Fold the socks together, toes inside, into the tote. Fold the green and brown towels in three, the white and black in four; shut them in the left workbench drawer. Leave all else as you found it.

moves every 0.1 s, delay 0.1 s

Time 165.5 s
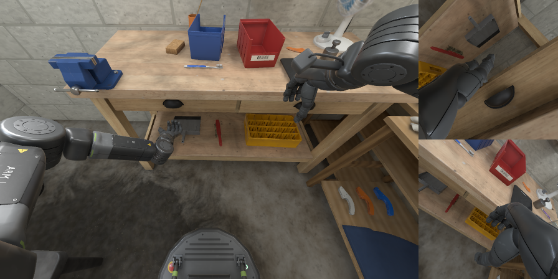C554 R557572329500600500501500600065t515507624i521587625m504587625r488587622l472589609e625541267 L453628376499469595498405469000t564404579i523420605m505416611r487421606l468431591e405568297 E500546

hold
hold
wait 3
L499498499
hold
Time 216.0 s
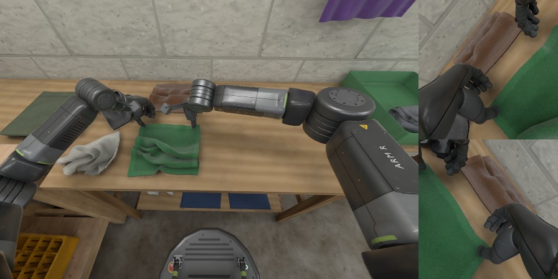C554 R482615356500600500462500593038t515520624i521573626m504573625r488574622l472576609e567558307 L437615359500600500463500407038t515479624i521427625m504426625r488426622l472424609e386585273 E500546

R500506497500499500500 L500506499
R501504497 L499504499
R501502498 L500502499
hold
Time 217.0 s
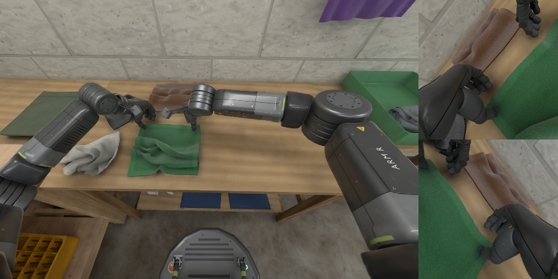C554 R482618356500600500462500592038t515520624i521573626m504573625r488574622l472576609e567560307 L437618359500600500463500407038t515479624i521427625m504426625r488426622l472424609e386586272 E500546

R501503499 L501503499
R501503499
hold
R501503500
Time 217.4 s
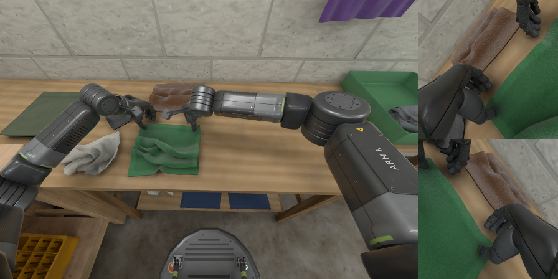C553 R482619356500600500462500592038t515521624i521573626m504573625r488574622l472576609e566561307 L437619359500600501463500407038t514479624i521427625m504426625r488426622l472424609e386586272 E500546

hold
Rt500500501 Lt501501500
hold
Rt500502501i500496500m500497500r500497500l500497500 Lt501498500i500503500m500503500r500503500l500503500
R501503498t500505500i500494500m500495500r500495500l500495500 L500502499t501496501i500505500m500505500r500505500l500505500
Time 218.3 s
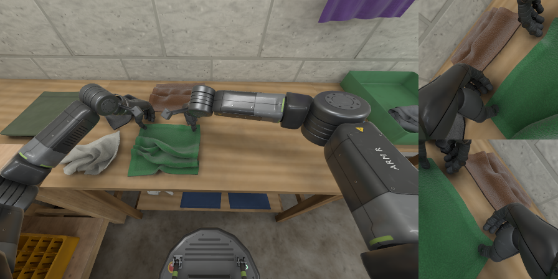C553 R482619356500600499462501592028t514524625i521565626m504567625r488567622l472570609e566560307 L437619359500600500463500407029t515477625i521433625m504433625r488433622l472430609e386586272 E500546

R502503498t501507500i500493500m500495500r500495500l500495500 L500502497t500495500i500505500m500505500r500505500l500505500
R502503497t501507499i500493499m500495500r500495500l500495500 L500502497t500494500i500505500m500505500r500505500l500505500
Rt501507499i500493499m500495500r500495500l500495500 L500502497t500493500i500505500m500505500r500505500l500505500
R503502497t501502499i500494500m500495500r500495500l500495500 L500502497i500506500m500505500r500505500l500505500
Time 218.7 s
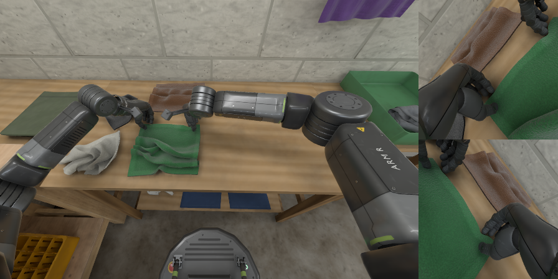C553 R482619355500600499462500592016t514528625i521557625m504561625r488561622l472563609e567560307 L436619358500600500463500407019t515473625i521439626m504439626r488439622l472436609e385586272 E500546

Ri500495500m500495500r500495500l501495500 L500503497t500493500i500506500m500506500r500505500l500505500
R503502497i500494500m500495500r500495500l501495500 L500503497t501492499i500506500m500506500r500505500l501506500
Ri500494499m500495500r500495500l500495500 L499503497t501494499i500506500m500506500r500505500l501506500
R502502497i500495499m500494500r500494500l500495500 L499502497t501498499i500506499m500506499r500505500l500506500
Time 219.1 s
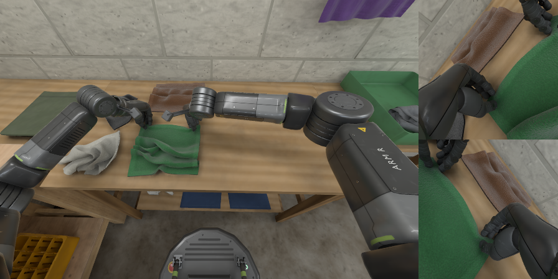C553 R483619354500600500462500592008t515531624i521551626m504555626r488555622l473557609e568560307 L436619357500600500463500407007t514467625i521446626m504445626r488445622l472443609e384586271 E500546

R502503497m500494500r500494500l500495500 L500502497i500507498m500506499r500505500l500505500
R503503496i500497499m500494499r500494500l500495500 L500502497m500506499r500505500l500505500
R503503495t500506499i500496498m500497498l500496500 L500502496t501484495i499508497m500504498r500505500
R503503495t502521494i499488495m501494496 L499502496t503470487i498514493m501506495
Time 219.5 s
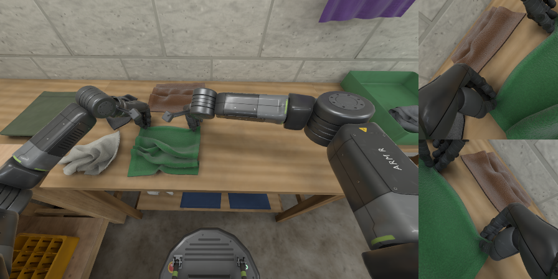C554 R483619353500600500462500592004t515530624i521549625m504551626r487548622l472551609e568560307 L436619356500600501463501407000t515466624i521451625m504451626r488451622l472449610e384586270 E500546

R503503496t504534485i497480490m501491494 L500502496t505460479i498521489m501509493
R502503496t504537482i496478489m501489494 L500502496t505465481m501510494
R502503496t504537481i494478488m501488494 L500502497t505468482i496518491
Ri496477488m501487494 L499502498i497520489
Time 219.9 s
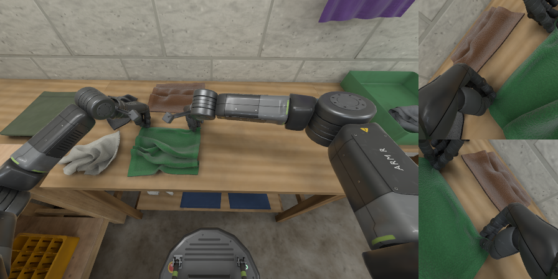C554 R483619352500600500462500592000t516534623i522549625m504550625r488547622l472549609e569561307 L436619355500600501463501407000t514455622i521451625m503450625r488453622l472451609e383586269 E500546

Rt505538481m501486493 Lt506470482i497522488m502511494
hold
hold
Rm502486493 Lm500512494
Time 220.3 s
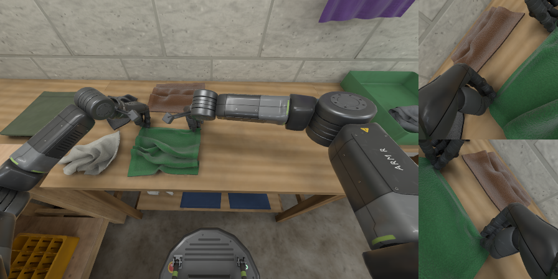C553 R483619352500600500462500592000t515535623i521549625m503550626r488547622l472549609e569561307 L436619355500600501463501407000t515455622i522451625m506450625r488453622l472451609e383586269 E500546

R502501498 L500500497i496522489
R502496497501500500500 L500495496
R502490496502500500500t505538480 L499489495501500500500t507470483
R502483494503500500500 L500481494503500500500t507469482i496521488m503511494
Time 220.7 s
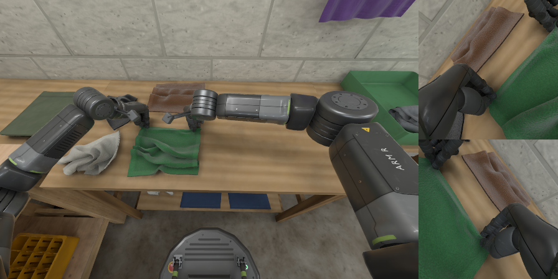C554 R484618351500600501462499592000t516535624i521550625m504549626r488547622l472549609e569560306 L436618354500600500463500407000t513454621i522454624m502451625r488454622l472451609e383585268 E500546

R501477494503501500500 L500477492
R501475493503501500500 L502475491503500500500t507472483i497519489m502511494
R501475494503500500500 L501475492503500500500i497518490
R501477494503500500500 L501476493503499501500
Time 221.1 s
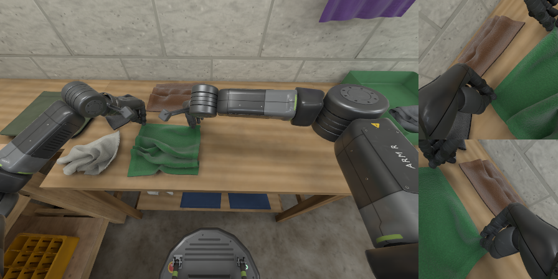C554 R484610350500600505462496593000t516535624i521550625m504549626r488547622l472549609e571556307 L436610352500600505463504407000t513452621i521456623m506451625r488454622l472451609e381583267 E500546

R501479495503500500500 L501479494503499500500t507472484i498515491m499510494r500496500l500498500
R500483495 L501483494502500500500t507473484i498515491l500496500
R501489497501500500500 L500489496t506476487i498513493m501509495r500496500
L501494498t506480489i499512494m503507496l500498500
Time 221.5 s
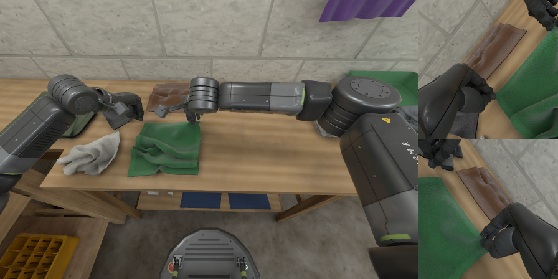C554 R484603348500600508462493592000t516535624i521550625m504549626r488547622l472549609e572552307 L435603350500600508463507407000t512449620i521455624m502451625r488451622l472448609e379581266 E500546

Lt504488493i500508497m502505497
Lt502495497i501504499m500504498
Lt501504500i501499500m500502499
Lt499508501i499496501m501500500
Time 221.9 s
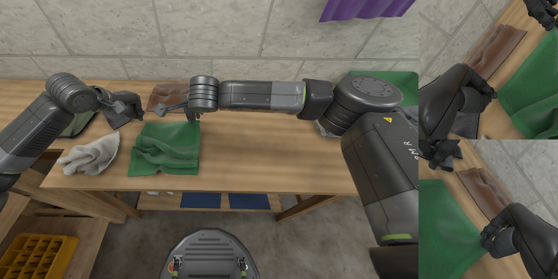C554 R484602348500600508462493592000t516535624i521550625m504549626r488547622l472549609e572552307 L435602350500600508463507407000t514450620i524454624m503450625r488449622l472447609e379580266 E500546

Li500496501
L501500500t499507502i502492503m500498501r500498500l500498500
L502502503t499514502i503487503m499490501r499491500l499493500
L504505506499500500500t499522503i502478504m499484502r500487500l500485500
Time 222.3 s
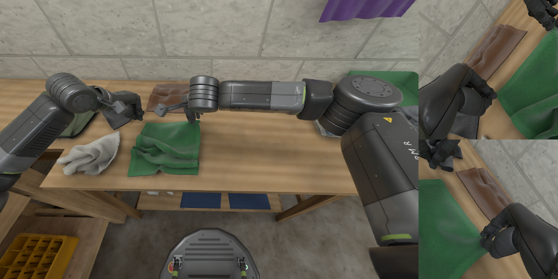C554 R484602348500600508462493592000t516535624i521550625m504549626r488547622l472549609e572552307 L436602350500600508463507407000t513454620i523453625m503450625r488448622l472446609e379580266 E500546

L505508509498500500500t499522502i503478503m499482501r500484500l500488500
L505510510497500500500t500513501i501488500m501488500l500491500
L504511508497500500500t501505500i500492499r500493500l501493500
L503511506497500500500t502501501i499493499
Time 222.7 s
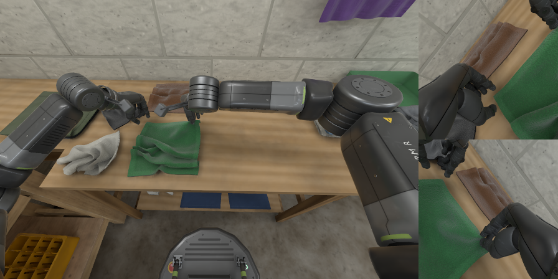C554 R484602348500600508462493592000t516535624i521550625m504549626r488547622l472549609e572552307 L437606353500600505463504407029t512476623i525434629m503431626r487432622l472433609e381582269 E500546

L502512503i498496499r500499500
L501512501499500500500i498499499l500499500
L501513499i498501498
L501514499t501499501
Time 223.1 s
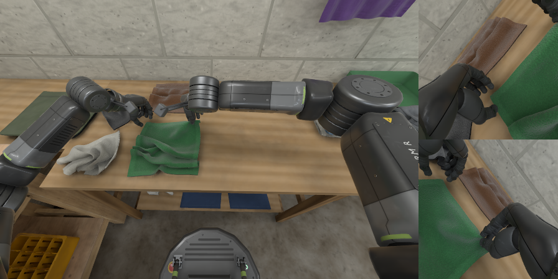C554 R484602348500600508462493592000t516535624i521550625m504549626r488547622l472549609e572552307 L437611355500600502463502407032t513477623i523430627m504430626r487430622l473428609e383584270 E500546

L501514499m500501499
L501513499t502499501i499500500
L501510499
L501506499t501500500
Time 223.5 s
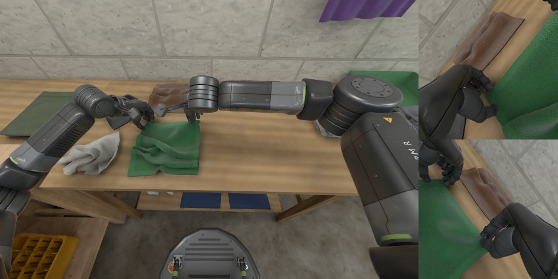C554 R484602348500600508462493592000t516535624i521550625m504549626r488547622l472549609e572552307 L437617355500600502463502407030t515476624i522430626m504431625r487430622l473428609e384586269 E500546

hold
hold
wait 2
L500500499
L501501499
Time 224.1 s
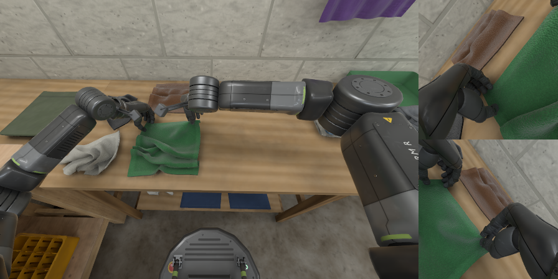C554 R484602348500600508462493592000t516535624i521550625m504549626r488547622l472549609e572552307 L437618355500600502463502407030t515476624i521430626m504431625r487430622l473428609e384586269 E500546

L501503499
L501503499
L501503499
L501503499i500500499
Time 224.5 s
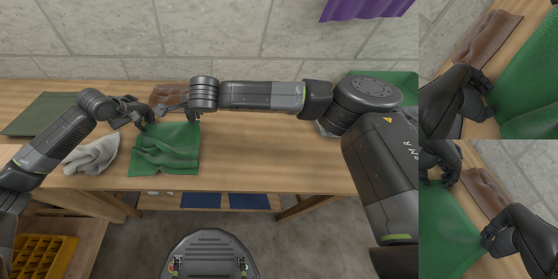C554 R484602348500600508462493592000t516535624i521550625m504549626r488547622l472549609e572552307 L437619355500600502463502407030t515476624i521430626m504431625r487430622l473428609e384587269 E500546

R500499499
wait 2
Li500501500
Lt500496499r500505500l500504500
Lt501490498i500504500m500502500l500505500
Lt501483496i500507499m500504499
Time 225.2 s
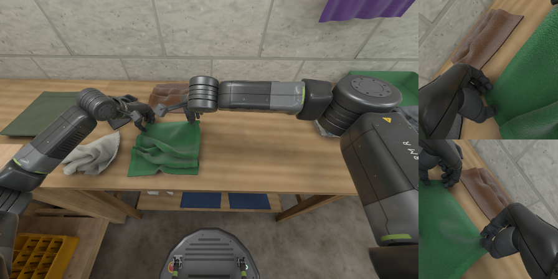C554 R483602348500600508462493592000t516535624i521550625m504549626r488547622l472549609e571552307 L437619355500600502463502407029t515475624i521431625m504431625r487432622l472430610e384587269 E500546

L500502498t502482495i500508498m500505499
Lt501486496i499508498m500505499r500502500l500502500
L500501498t501492498m500504500r500503500l500503500
R501498499501500500500 L500501498i500504499r500503500
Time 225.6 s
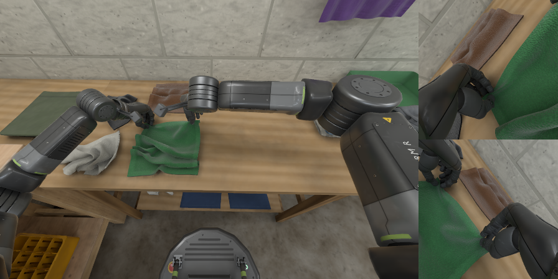C554 R483602348500600508462493592000t516535624i521550625m504549626r488547622l472549609e571552307 L437619355500600502463502407004t516457619i521439623m504436624r487436622l472434610e384587268 E500546

L500502498t500496499i500504499m500503500r500503500l500503500
R501499499 L500502497t500495499i500505499m500503500r500503500l500503500
Lm500503500
L500503497t500495499i500506499m501503500r500502500l500502500
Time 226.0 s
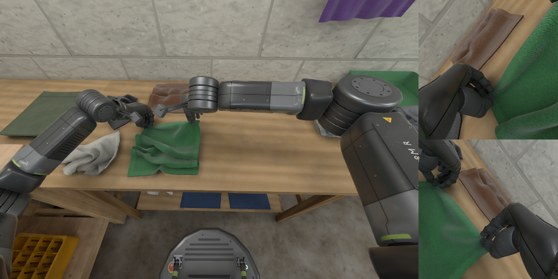C554 R484602348500600509462492592000t516535624i521550625m504549626r488547622l472549609e571552307 L437619354500600503463503407002t516456620i521439624m504439624r487439622l472438609e383587268 E500546

Lt500494498i500507498m501504499r500502500l500502500
L500503497r500502500
L500503497t500493497i500508498m500504499r500502500l500502500
L500503496
hold
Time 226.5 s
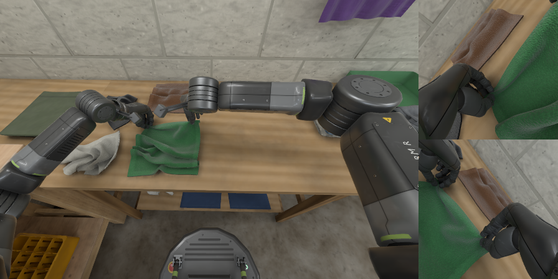C554 R483602348500600509462492592000t516535624i521550625m504549626r488547622l472549609e571552307 L437619354501600503463503407001t517456620i521439624m504440624r487442622l472440609e383587268 E500546

L500503496m500504499r500501500
Lt500492497i499508497l500501500
L500503497
L500502497m500504499
L499502497
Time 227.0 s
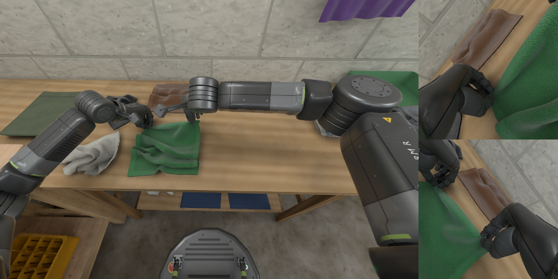C554 R483602348500600509462492592000t516535624i521550625m504549626r488547622l472549609e571552307 L437619354501600503463503407001t516456621i520439624m504440624r487443622l472442609e383587267 E500546

L499503497i500509498
L500503497
Lr500501500
Lt501491497i500509497m500505499l500501500
hold
L501498499500500500500r500501500
L501496497t500490496i500510497r500501500l501501500
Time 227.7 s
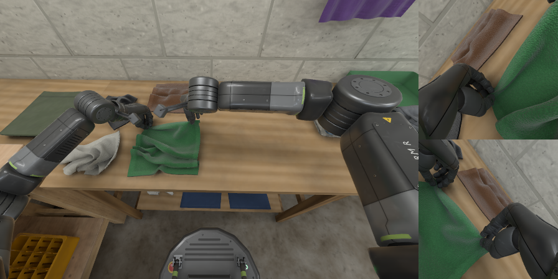C554 R483602348500600509462492592000t516535624i521550625m504549626r488547622l472549609e571552307 L437619353501600503463503407001t517456621i521440625m504441625r487444622l472443609e382587267 E500546

L500494495m501505498
L500488492501501501500r500501500
L501481492t500489496l500501500
L502476492502500501500m500505498
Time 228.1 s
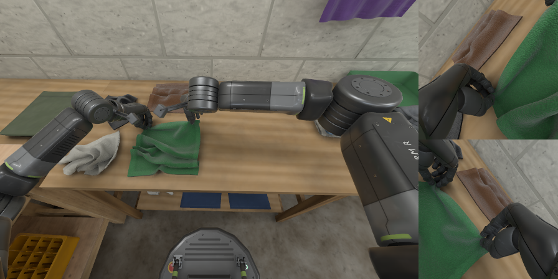C554 R484602348500600509462492592000t516535624i521550625m504549626r488547622l472549609e572551307 L437617352500600503463503407000t517456621i522440625m504442625r487445622l473443609e382586266 E500546

L502475492502500500500r500501500
L501476492502500500500i499511497m500506498
L501478492502501500500
L502482493t500489495i499511496l500501500
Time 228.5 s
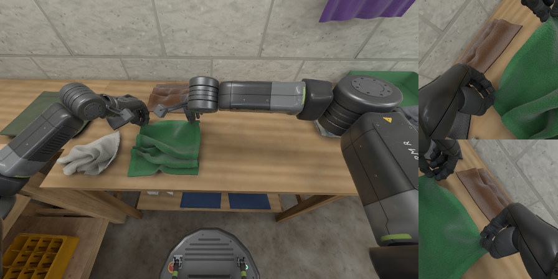C554 R484602348500600509462492592000t516535624i521550625m504549626r488547622l472549609e572551307 L437609349500600506463505407000t517456622i522440625m504442625r487446622l472444609e380583266 E500546

L502486494501500500500t500488495i499512496m500506498r500501500
L501492497
hold
Lt500487495r500501500l500501500
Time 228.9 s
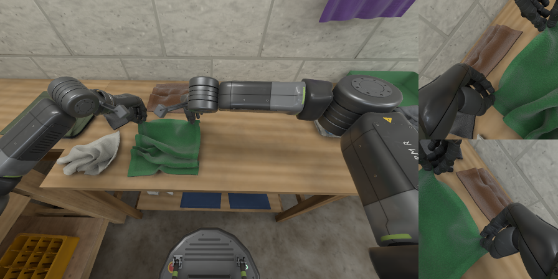C554 R484602348500600509462492592000t516535624i521550625m504549626r488547622l472549609e572552307 L437603347500600507463507408000t517457622i521441626m503443625r487447622l472445609e379581265 E500546

L501499499
hold
R501496498 L501495497501500501500m501506498
R502491495501500500500 L501490495502500501500m501506497
R502484491502500500500 L502483492503500500500t500487494
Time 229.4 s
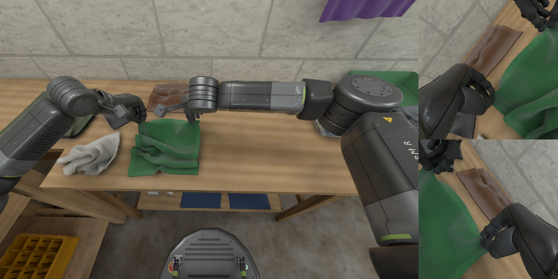C554 R484602348500600509462492592000t516535624i521550625m504549626r488547622l472549609e572551307 L437602347500600508463507408000t517457622i521441626m504443626r487448622l472446609e379581265 E500546

R502478488503500500500 L502478488503500500500i499513495r500501500l500501500
R503474486504500500500 L502473486504500500500
R503472486504500500500 L502472485504500500500
R503472486503500500500 L503472486504500500500
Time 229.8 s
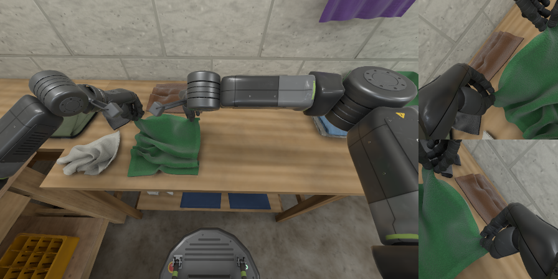C554 R484594343500599513462488592000t516535624i521550625m504550627r488547622l472549609e573547306 L437594343500599513463512408000t517457622i521441626m504443625r487449622l472447609e377578264 E500546

R502473486503500501500 L502472486504500500500
R502473485503500500500 L502471486504500500500
R503473485504500500500 L502471485504500500500
R502475487503500500500 L502474487503500500500
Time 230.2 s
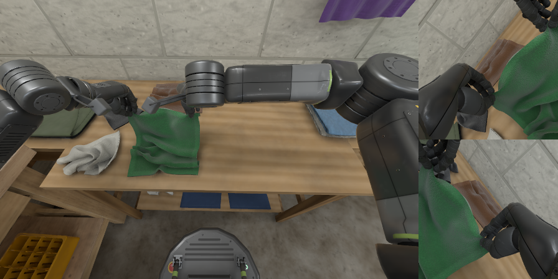C554 R485584339500598517462484591000t516535624i521550625m504550627r488547622l472549609e574542306 L438584338500598518463516409000t517457622i521441626m504443625r487449622l472447609e374575262 E500546

R502481490502500500500 L502481490503500500500
R502488493501500500500 L502488494
R501494496 L502494497
hold
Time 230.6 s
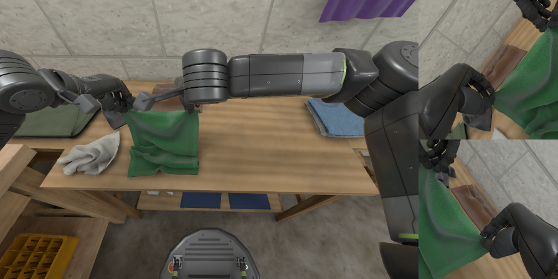C554 R485577335500598520462481591000t516535624i521550625m504550627r488547622l472549609e575537305 L438577335500598521463520409000t517456622i521441626m504443625r487449622l472447609e373572262 E500546

hold
hold
hold
hold
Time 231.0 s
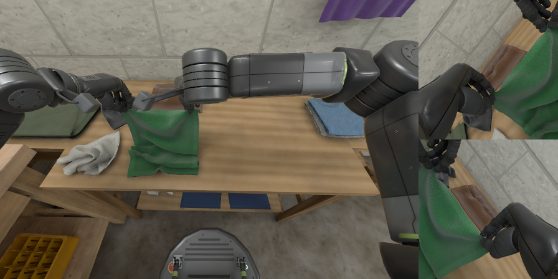C554 R485577335500598520462481591000t516535624i521550625m504550627r488547622l472549609e575537305 L438577335500598521463520409000t517456622i521441626m504443625r487449622l472447609e373572262 E500546

hold
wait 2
R502489499502500500500 L501489498502500500500
R504478499504500500500 L502478498503500500500
R507465498506500500500 L504465498505500501500
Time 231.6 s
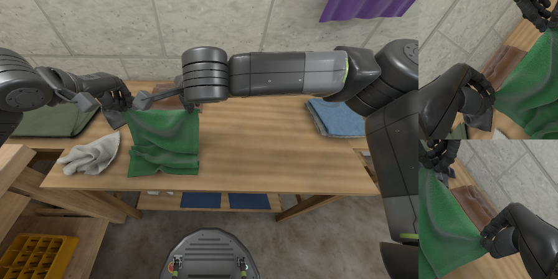C554 R485575335500598521462480590000t516535624i521550625m504550627r488547622l472549609e575537305 L438575335500597522463521410000t517456622i521441626m504443625r487449622l472447609e373571262 E500546

R509460497507500500500 L506458498506500500500
R511455498507500501500 L509454498507500500500
R512456498507500501500 L510455498507500500500
R514456498507500500500 L512457498507500500500
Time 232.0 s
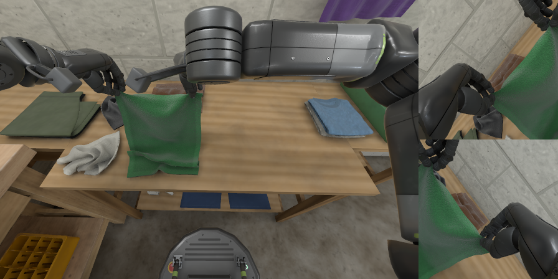C554 R488560335500595530462472588000t516535624i521550626m504550627r488547622l472549609e577529303 L440560335500595530463528411000t517456622i521441626m504443625r487449622l472447609e375568268 E500546

R515459498508500500500 L513459498507500500500t500487495
R516461498508500500500 L514461498508500500500
R517463498507500500500 L515463498508500501500
R519465498507500500500 L515465498507500501500
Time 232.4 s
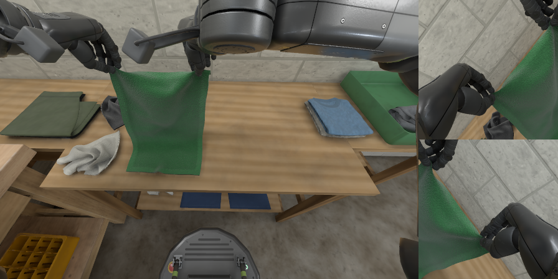C554 R494545335500592540462463585000t516535623i521550626m504550627r488547622l472549609e582522299 L445545335500592539463536415000t517456622i521440626m504443625r487449622l472447609e380562277 E500546

R520467498506500500500 L516467499506500500500
R521469500506500500500 L518468501505500500500
R522469502505500500500 L521469503505500500500
R525470505505500500500 L524469504505500500500
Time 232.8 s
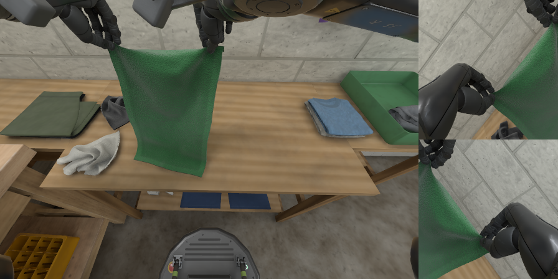C554 R501532336500588547462457582000t516535623i521550626m504550627r488547622l472549609e588517295 L451532336499589546463542417000t517456622i521440626m504443625r487449622l472447609e386555285 E500546

R527471507505500500500 L526471507505500500500
R529472509505500500500 L528472509505500500500
R531472510505500500500 L530473511505500500500
R534473512504500500500 L533474512505500500500
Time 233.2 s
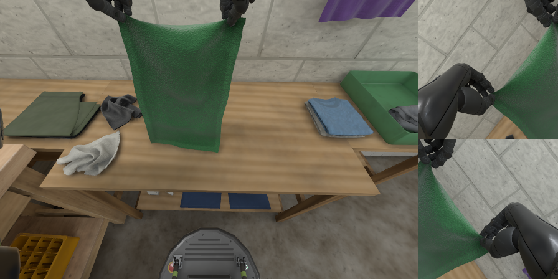C554 R511521339500585552462452579000t516535623i521550626m504550627r488547622l472549609e595516290 L461521339499586551463547420000t517456622i521440626m504443625r487449622l472447609e395547293 E500546

R535474514505500501500 L535475513505500500500
R537476515505500501500 L537476515505500500500
R538478516505500500500 L538477516505500500500
R539479517505500500500 L540479517506500500500e532480511
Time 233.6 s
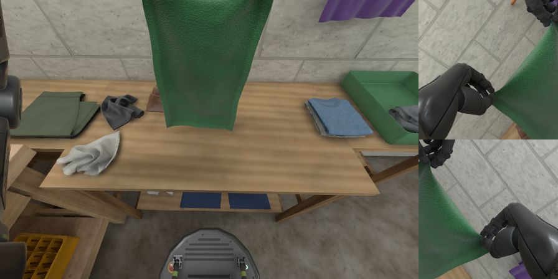C554 R524512345499582557462447576000t516536623i521550626m504550627r488547622l472549609e604518284 L474512345499583556463552423000t517456622i521440626m504443625r487449622l472447609e407540299 E500546

R538481517505500500500 L540481517506500500500
R532485514 L533485514
R524489510503500500500 L524490510503500499500
R512494505 L512495505
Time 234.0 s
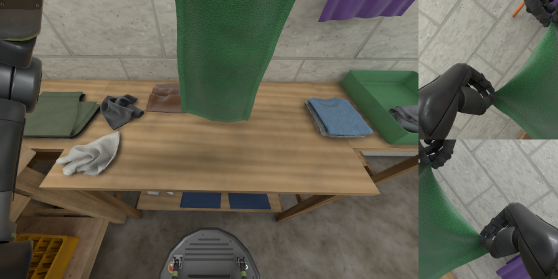C554 R538505351499579561462443573000t516536623i521550626m504550627r488547622l472549609e610521279 L488505351499580560462556426000t517456622i521440626m504443625r487449622l472447609e418532303 E500546

hold
L498498499
hold
hold
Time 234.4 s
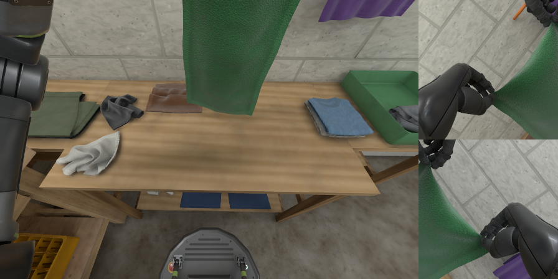C554 R540505352499578562462442572000t516536623i521550626m504550627r488547622l472549609e612522278 L490505352499579562463557427000t517456622i521440626m504443625r487449622l472447609e421532304 E500546

hold
hold
R498499498 L498499498
R497499498
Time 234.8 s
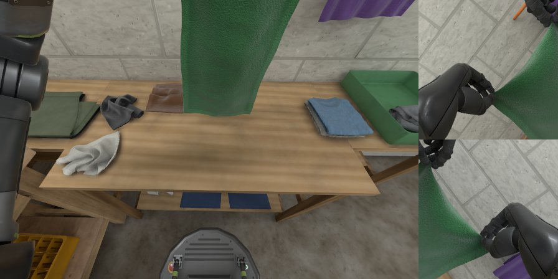C554 R540505352499578562462442572000t516536623i521550626m504550627r488547622l472549609e612522278 L490505352500579562463557427000t517456622i521440626m504443625r487449622l472447609e421532304 E500546

hold
hold
hold
L499499499
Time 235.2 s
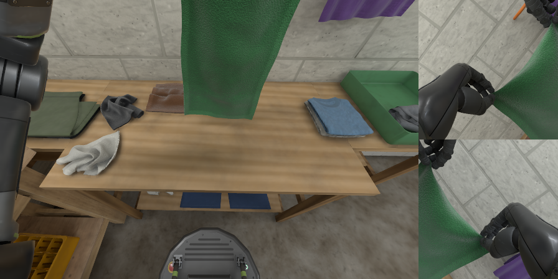C554 R540505352499578562462442572000t516536623i521551626m504550627r488547622l472549609e612522279 L490505352500579562463557427000t517456622i521440626m504443625r487449622l472447609e421532304 E500546

hold
R499499499
hold
hold
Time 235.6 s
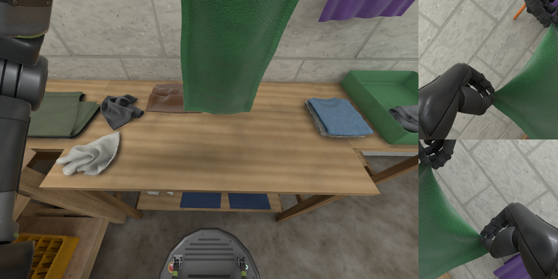C554 R540505352499578562462442572000t516536623i521551626m504550627r488547622l472549609e612522279 L490505352500579562463557427000t517456622i521440626m504443625r487449622l472447609e421532304 E500546

hold
hold
hold
hold
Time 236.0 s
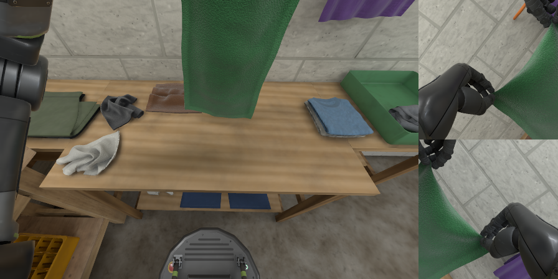C554 R540505352499578562462442572000t516536623i521551626m504550627r488547622l472549609e612522279 L490505352500579562463557427000t517456622i521440626m504443625r487449622l472447609e421532304 E500546

hold
hold
hold
hold
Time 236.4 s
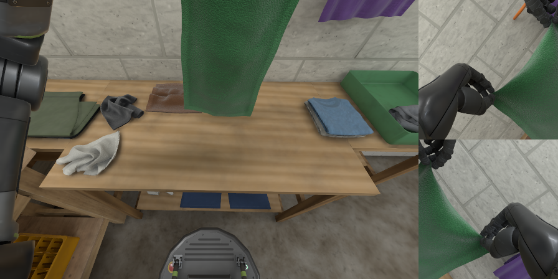C554 R540505352499578562462442572000t516536623i521551626m504550627r488547622l472549609e612522279 L490505352500579562463557427000t517456622i521440626m504443625r487449622l472447609e421532304 E500546

hold
hold
hold
hold
